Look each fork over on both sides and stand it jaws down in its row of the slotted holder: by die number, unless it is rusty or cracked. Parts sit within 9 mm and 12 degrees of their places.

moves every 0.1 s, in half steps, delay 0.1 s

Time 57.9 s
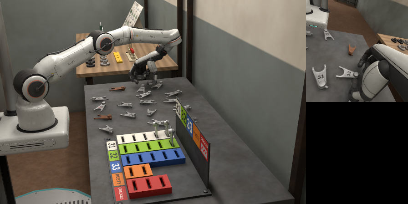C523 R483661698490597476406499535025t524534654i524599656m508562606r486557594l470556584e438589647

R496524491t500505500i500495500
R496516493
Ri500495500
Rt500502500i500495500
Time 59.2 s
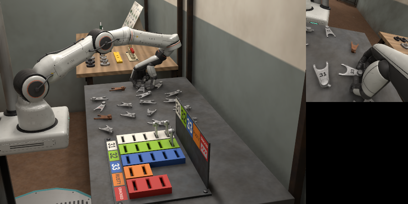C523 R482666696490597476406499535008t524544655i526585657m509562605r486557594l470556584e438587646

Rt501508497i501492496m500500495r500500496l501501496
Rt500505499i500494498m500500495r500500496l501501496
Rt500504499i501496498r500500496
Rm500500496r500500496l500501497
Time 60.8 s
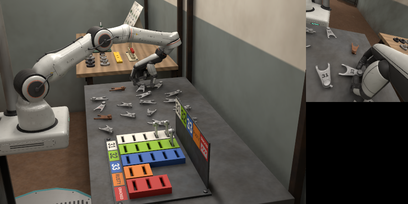C523 R482662695491597478406499535008t525545654i525585656m509564589r486560580l469560572e438584645

R509458464513500493500t500506498i501493497
R510452457516500491500t500507498i501492497
R515448442524502487500t501508497r500501500
R520448429531504482500t501510496i502490496
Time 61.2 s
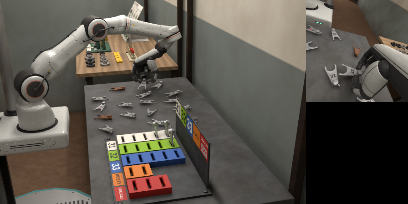C523 R485654688497599489406501535008t524545654i525584656m509564589r485561579l469560572e434571637

R526448415535508479500t501511496i502490495
R526448407538510476500
R526452403540510474500t501512496i502489495
R524456397539512472500
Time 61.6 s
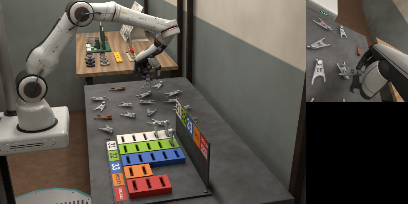C523 R492643671514598516409506541007t524545654i525584656m509564589r486561579l469560572e424552619

R520462396539514472500
R518466394539514472500
R514468397537512470500
R512470396537514470500
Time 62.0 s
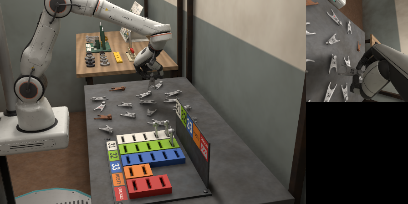C523 R497635650537583542416510553007t524546654i526584657m509564589r486561579l469560572e409540602

R508472398536514468500
R505474401534514467500
R506474405534514465500
R506472407535514462500
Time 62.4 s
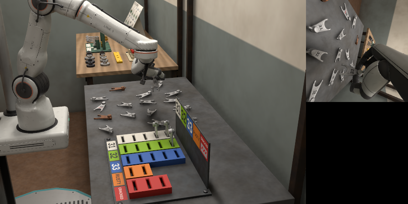C523 R500627629560557557426513566007t524546654i526584657m509564589r486561579l469560572e399536593

R506472409533514459500
R507472411530514457500
R509472414530514457500
R513474414532512457500
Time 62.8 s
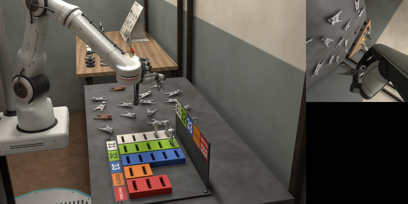C523 R503619609578521559438516577007t524546654i526584657m509564589r486561579l469560572e397536586

R518480417533506459500
R526488424533500463500
R522494438527500470500
R512496459514502479500
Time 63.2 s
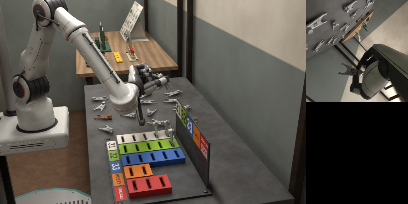C523 R507613591581484556445513583007t524546654i526584657m509564589r486561579l469560572e408543573

R502496481506504489500
R499498496
hold
R500498502
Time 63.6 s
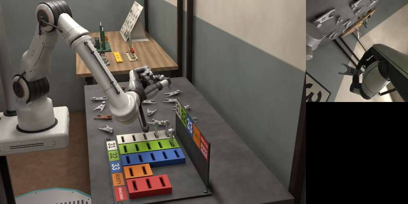C523 R508612587581476554448513584007t524546654i526584657m509564589r486561579l469560572e412547568

hold
R495494493500498502500
R488488480500496508500
R478482451496496519500
R469476425494496530500
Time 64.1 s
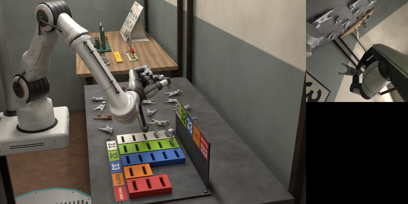C523 R507611585581478555446512584007t524546654i526584657m509564589r486561579l469560572e411547568

R477484405495500536500
R497502393497508537500
R515522391499514535500
R527532391500520531500
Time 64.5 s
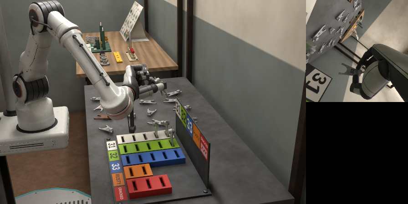C523 R504610565584501555445501584007t524546654i526584657m509564589r486561579l469560572e407547563

R534532395498522529500
R534526393496522529500
R532526396496522529500
R531532400498526533500
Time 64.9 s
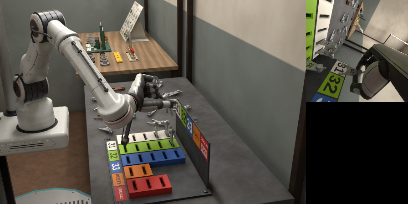C523 R510618541588521543458491590007t524546654i526584657m509564589r486561579l469560572e410554553

R532548414502528528500
R533566428504528522500
R527566452505522513500
R515548475501514506500
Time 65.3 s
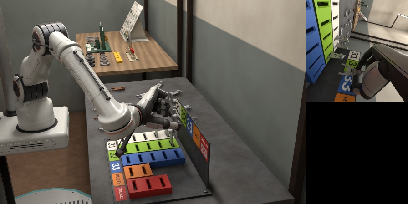C523 R517630521587539529477482596007t524546654i526584657m509564589r486561579l469560572e413563545

R506526491498508502500
Rt502512495
hold
hold
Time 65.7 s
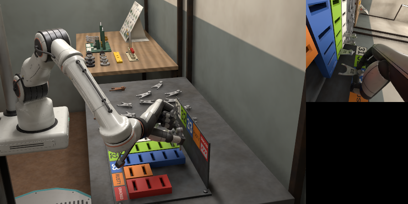C523 R520637517588542524483480597007t524546654i526584657m509564589r486561579l469560572e415566542

hold
hold
hold
R497498505
R497498507
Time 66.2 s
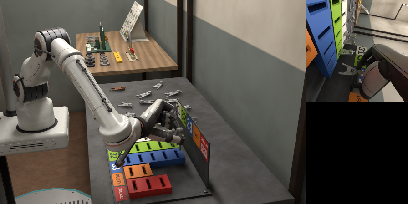C523 R520637517588542523484481597007t525546654i526584657m509564589r486561579l469560572e415566542

R499498504
hold
hold
R494506499
R490512500498500498500
